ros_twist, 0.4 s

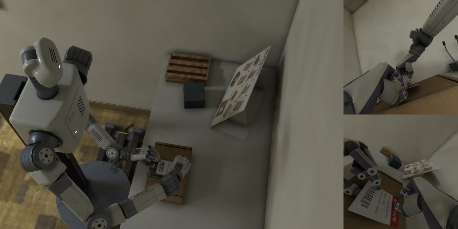R 530 26 100, 5 31 -95, 16 94 31, 4, tips 16 34 124, 15 62 125, 6 44 74, -10 40 66, -21 39 59. L 436 11 109, 88 -12 -46, -47 -13 -87, 14, tips 15 -26 123, 15 -66 126, 6 -43 73, -10 -41 64, -22 -40 57. Camera 686 -720 1793, -13 51 -85, 98 20 -3

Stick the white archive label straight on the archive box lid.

right_twist: {linear: {x: 0.000, y: 0.000, z: 0.000}, angular: {x: 0.00, y: 0.00, z: 0.00}}
right_gripper: {position: 0.019}
right_thumb: {thumb_x: -0.003, thumb_y: -0.005, thumb_z: 0.000}
right_index: {index_x: 0.000, index_y: 0.000, index_z: 0.000}
right_middle: {middle_x: 0.000, middle_y: 0.000, middle_z: 0.000}
right_ring: {ring_x: 0.000, ring_y: 0.000, ring_z: 0.000}
right_little: {little_x: 0.000, little_y: 0.000, little_z: 0.000}
left_twist: {linear: {x: -0.079, y: 0.003, z: -0.003}, angular: {x: 0.08, y: 0.06, z: -0.19}}
left_gripper: {position: 0.031}
left_thumb: {thumb_x: 0.000, thumb_y: 0.008, thumb_z: 0.001}
left_index: {index_x: 0.000, index_y: 0.000, index_z: 0.000}
left_middle: {middle_x: 0.000, middle_y: 0.000, middle_z: 0.000}
left_ring: {ring_x: 0.000, ring_y: 0.002, ring_z: 0.004}
left_little: {little_x: 0.002, little_y: 0.001, little_z: 0.002}
